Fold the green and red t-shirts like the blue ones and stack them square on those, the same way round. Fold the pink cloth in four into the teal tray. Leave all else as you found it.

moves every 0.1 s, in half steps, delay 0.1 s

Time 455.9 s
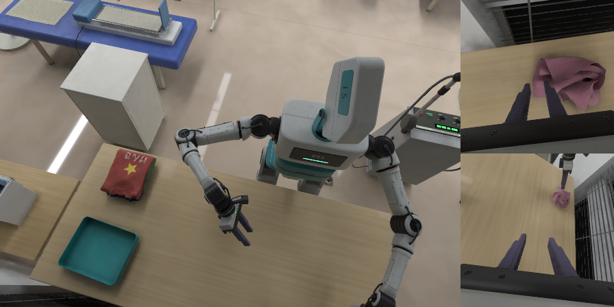C563 R527770295550577459478466409051e460739387 L631824209480586454404493527031e677754307

L500502500
L500506500
L500512500499500497500
L500516500500498496500
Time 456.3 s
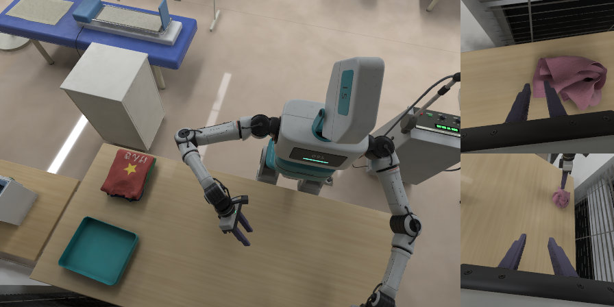C563 R527770295550577459478466409051e460739387 L631825209481586453404493527031e677755307

L500518500500498496500
L502516501499498497500
L502512501499498497500
L500508500499498497500
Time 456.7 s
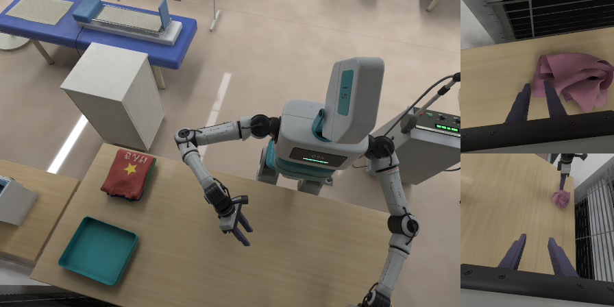C563 R527770295549577459478466409051e460739387 L632829209484587453403496526031e675756307

L498504499
hold
hold
L497504501500500500496
L496504500500500500491
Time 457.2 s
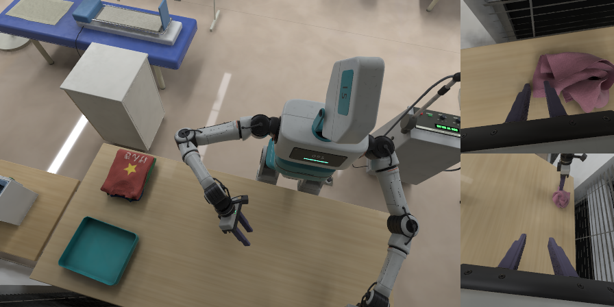C563 R527770295550577459478466409051e460739387 L631829209484586452403497525031e675756307

L495504502
L495504502500500500485
L497504501
L497504501503500499494
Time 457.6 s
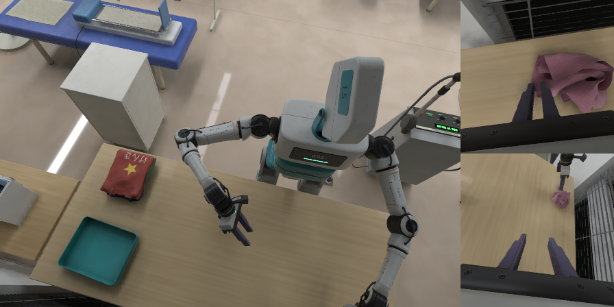C563 R527770295550577459478466409051e460739387 L630829209484586452403497525016e675756307

L495504502
L495504502500500500497
L495504502
L497504503500500500495
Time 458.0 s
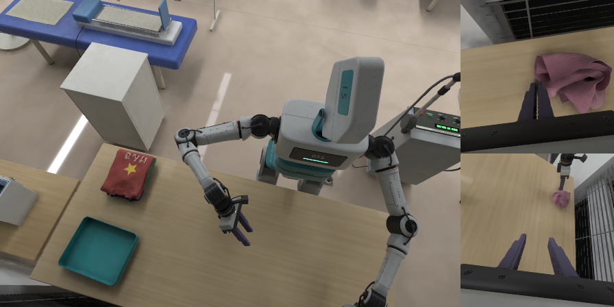C563 R527770295549577459478466409051e460739387 L629829209484586452403497525004e675756307

L495504502
hold
L497504501
hold
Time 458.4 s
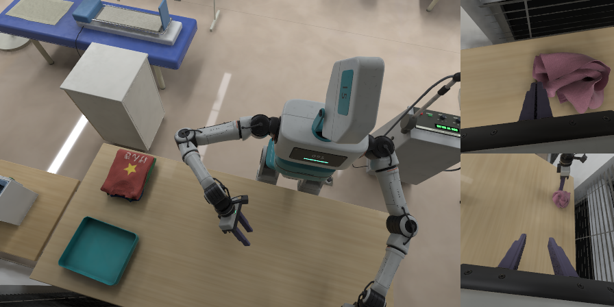C563 R527770295550577459478466409051e460739387 L628829209485586452403497525002e674756307

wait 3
L499496504502502501500
L500486506502504501500
L503470510500506500500
L501458513500506500500
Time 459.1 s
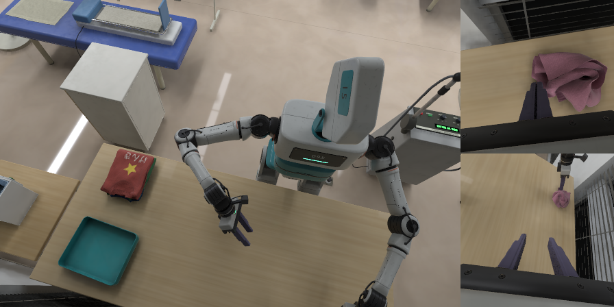C563 R527770294550577459478466409051e460739387 L628825211483586453404497528002e677755307

L501454515500506500500
L501452515500508500500e529474503
L500452517500510500500
L499450519500512500500
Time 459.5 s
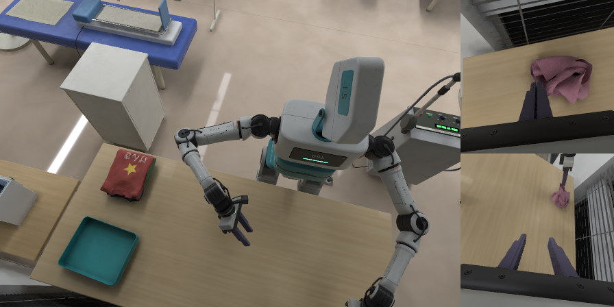C563 R527770295550577459478466409051e460739387 L629815214481586453406497533002e684750308

L498448521500518500500
L496444522500522500500
L493442523498524499500
L493442525498524499500
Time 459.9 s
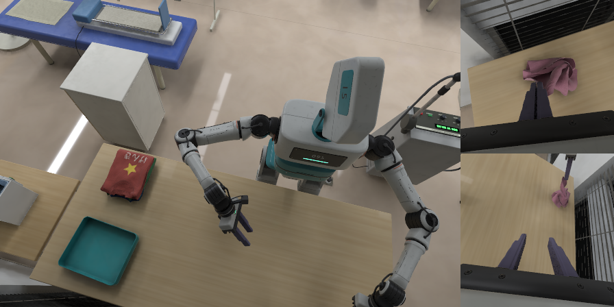C563 R527770295550577459478466409051e460739387 L628803219474586456412498547002e690745310

L492438527497524501500
L491438529499526502500
L491438529500526500500
L489436528497524501500
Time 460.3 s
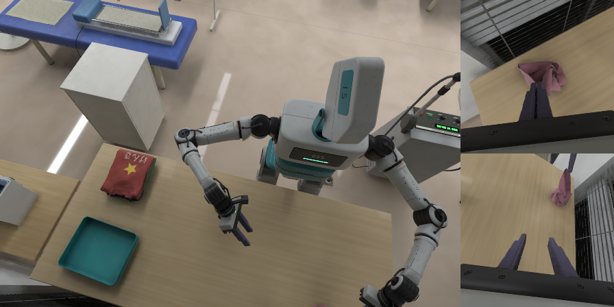C563 R527770295550577459478466409051e460739387 L626789225466585460422498563002e694741311

L489436530497524501500
L488438532498526499500
L490440531498524499500
L490440532497524501500
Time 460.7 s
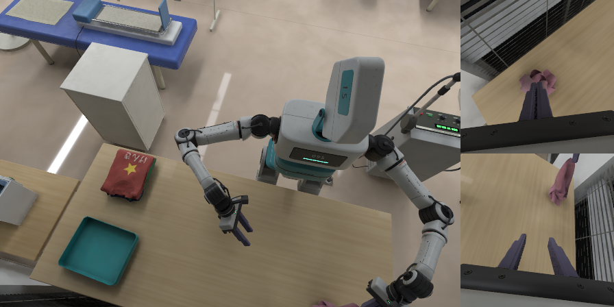C563 R527770295550577459478466409051e460739387 L624776232459584465435500576002e697736313

L488440532497526501500
L486442531496528500500
L486442531496528500500
L486444531496528499500
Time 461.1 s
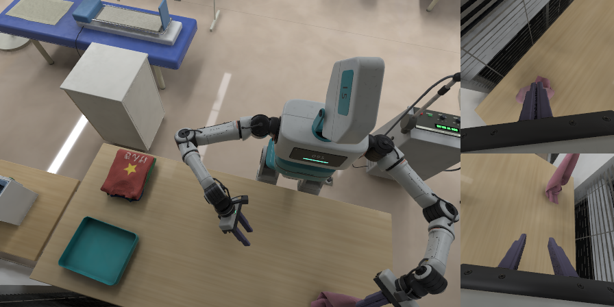C563 R527770295550577459478466409051e460739387 L621763239452583471452502587002e698733313

L486442531496526500500
L483444532496526500500
L483444534494528500500
L482444536494528500500
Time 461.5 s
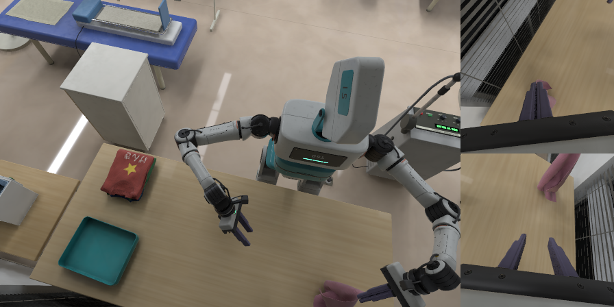C563 R527770295549577459478466409051e460739387 L617750246447582478470506595002e697729312

L482444536496528500500
L483444534496528500500
L480446535496528500500
L479446537494526500500
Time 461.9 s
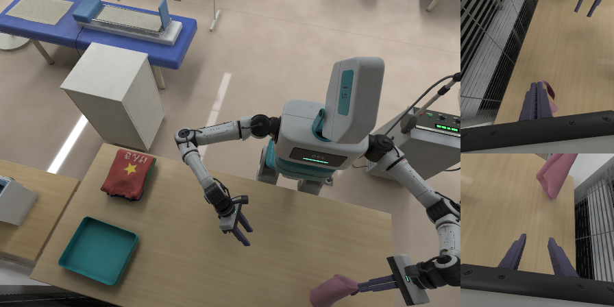C563 R527770295549577459478466409051e460739387 L613738254443581486491510599002e693724310

L479446537494526500500
L479446537496528500500
L477446536496528500500
L478448534494526500500
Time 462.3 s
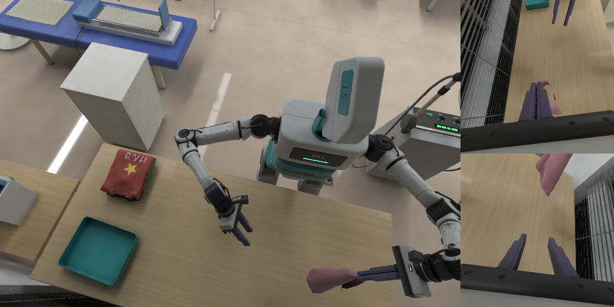C563 R527770295549577459478466409051e460739387 L609726262441581495511515598002e688718309

L482458530496522500500
L487472523497516501500
L494486510500508500500
hold
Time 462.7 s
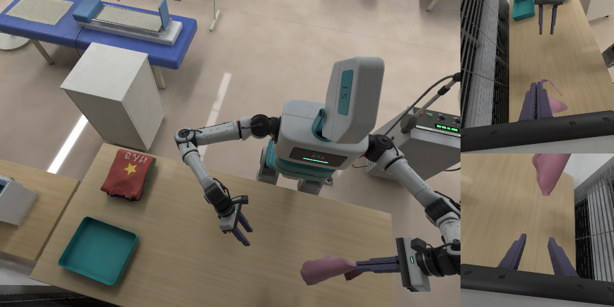C563 R527770295549577459478466409051e460739387 L606719267441581500523517596002e685715308

L500500500
hold
hold
hold
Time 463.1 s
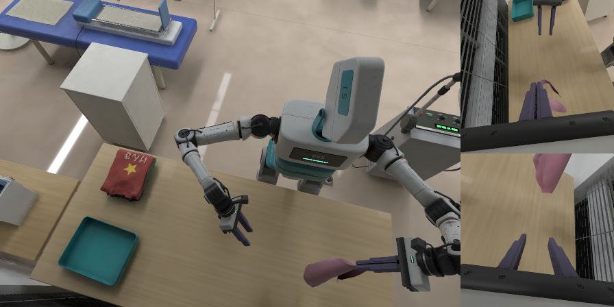C563 R527770295550577459478466409051e460739387 L606719267441581500523517596002e685714308

hold
L502500501
hold
hold
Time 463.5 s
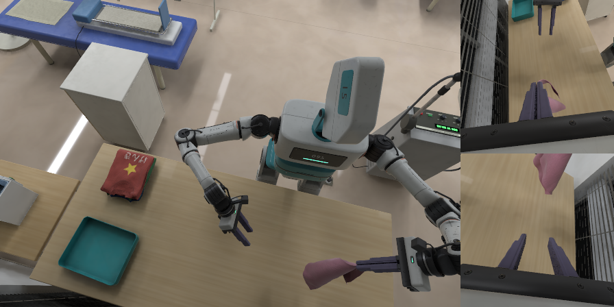C563 R527770295550577459478466409051e460739387 L606719267441581500523517596002e685714308

hold
hold
hold
hold
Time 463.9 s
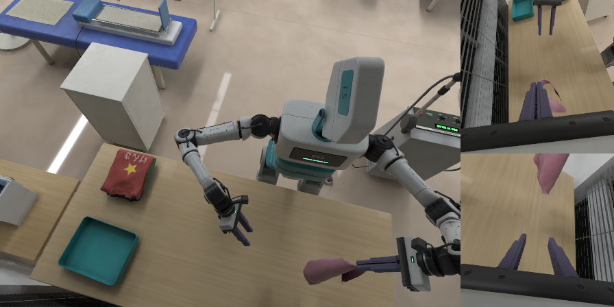C563 R527770295549577459478466409051e460739387 L606719267441581500523517596002e685715308

hold
hold
hold
hold
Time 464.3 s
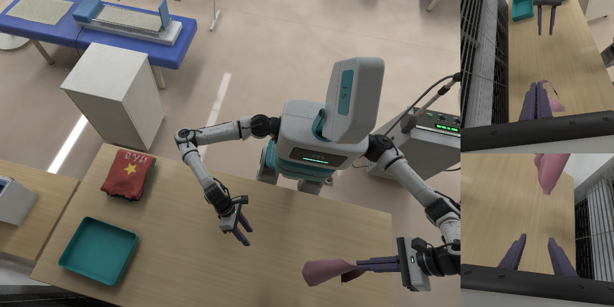C563 R527770295549577459478466409051e460739387 L606719267441581500523517596002e685714308

hold
hold
hold
hold
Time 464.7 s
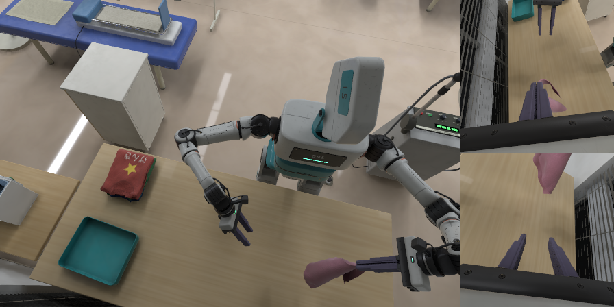C563 R527770295549577459478466409051e460739387 L606719267441581500523517596002e685714308

hold
hold
hold
hold
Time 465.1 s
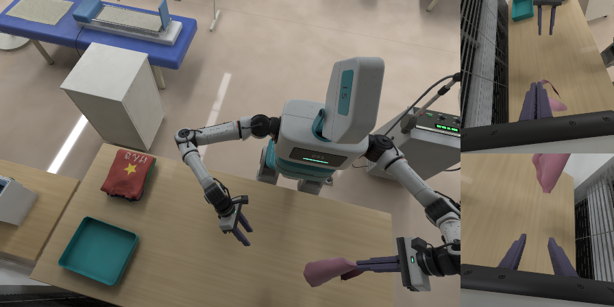C563 R527770295550577459478466409051e460739387 L606719267441581500523517596002e685714308

hold
hold
hold
hold
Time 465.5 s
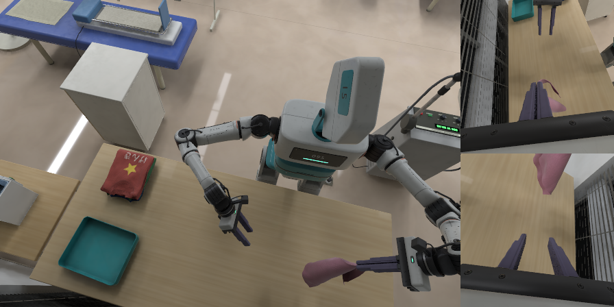C563 R527770295550577459478466409051e460739387 L606719267441581500523517596002e685714308

hold
hold
hold
hold
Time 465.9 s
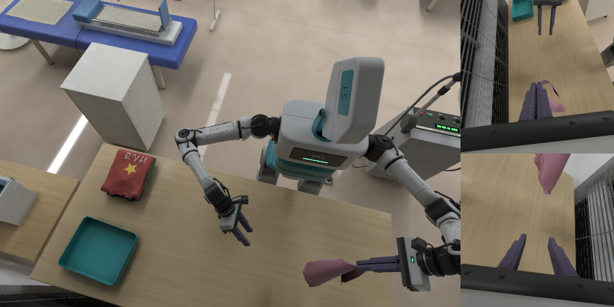C563 R527770295550577459478466409051e460739387 L606719267441581500523517596002e685714308

hold
hold
hold
hold
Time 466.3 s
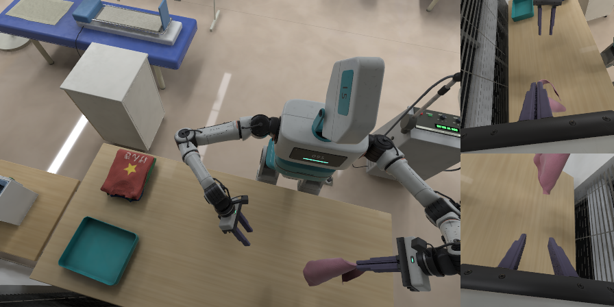C563 R527770295550577459478466409051e460739387 L606719267441581500523517596002e685714308

hold
hold
hold
hold
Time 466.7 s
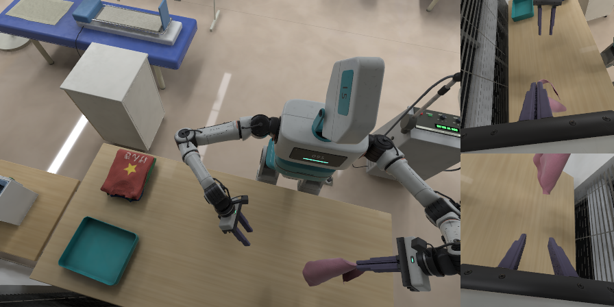C563 R527770295550577459478466409051e460739387 L606719267441581500523517596002e685714308

hold
hold
hold
hold
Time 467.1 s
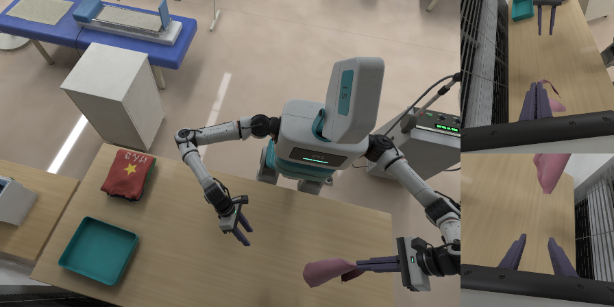C563 R527770295550577459478466409051e460739387 L606719267441581500523517596002e685714308

hold
hold
hold
hold
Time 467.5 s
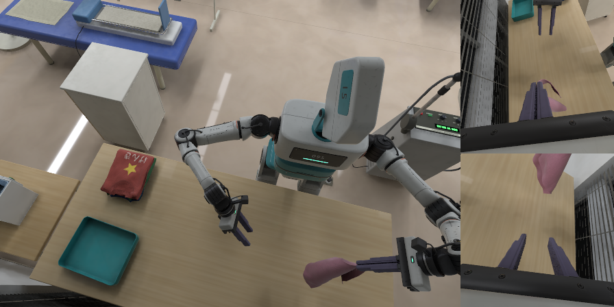C563 R527770295550577459478466409051e460739387 L606719267441581500523517596002e685714308

hold
hold
hold
hold
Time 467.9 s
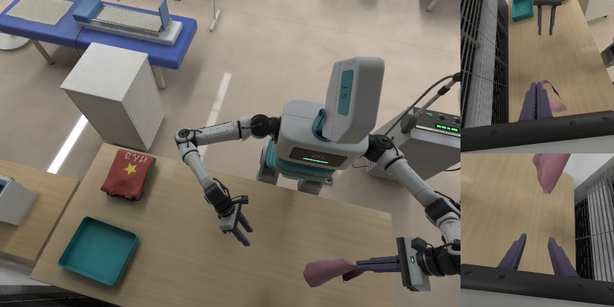C563 R527770295550577459478466409051e460739387 L606719267441581500523517596002e685714308

hold
hold
hold
hold
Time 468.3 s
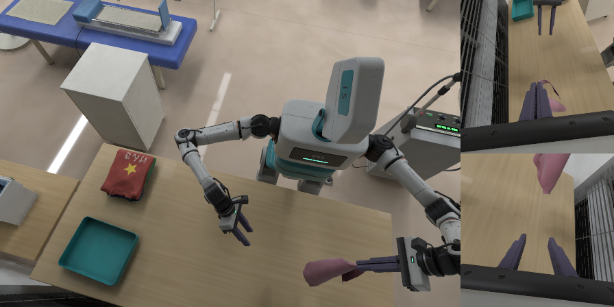C563 R527770295550577459478466409051e460739387 L606719267441581500523517596002e685714308

hold
hold
hold
R503502499499502497500 L496500500498496499500
R505504498498502493500 L490498498498490499500e507494505
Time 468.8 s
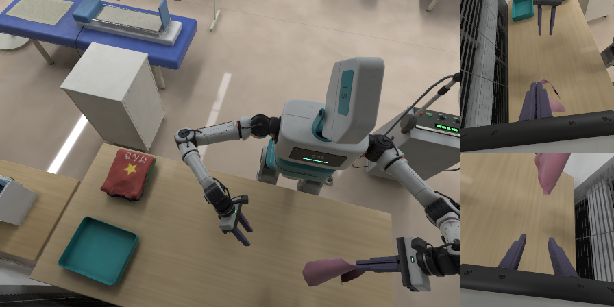C563 R527770294550577459478465409051e460739387 L606719267441581500523517596002e685714308

R505506498499504491500 L485498499500482500500
R506506496498504489500 L483498500500476500500
R510508495499504487500 L481500499499474502500
R510508495499506487500 L481498499499476502500
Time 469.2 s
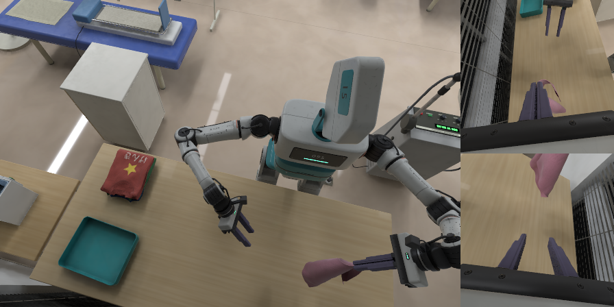C563 R528772294554572457473466410051e460740389 L603719267442581491508517598002e687713309

R508508495496506488500 L481496499500476500500
R508508495497504486500 L481496499500474500500
R508508495497504486500 L481498499500474500500
R508508495499506487500 L483500500500474500500
